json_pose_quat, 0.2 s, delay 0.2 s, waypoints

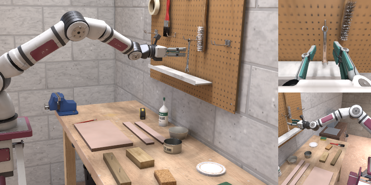R 137 -874 484, -1 -100 -4, -100 1 0, 52. Camera -1398 -8 697, 89 -38 -24, -39 -92 1
{"arm": {"position": [0.137, -0.874, 0.484], "rotation": [0.492, 0.509, -0.510, 0.488], "gripper": 0.052}}

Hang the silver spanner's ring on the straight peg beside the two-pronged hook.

{"arm": {"position": [0.137, -0.818, 0.478], "rotation": [0.488, 0.512, -0.512, 0.487]}}
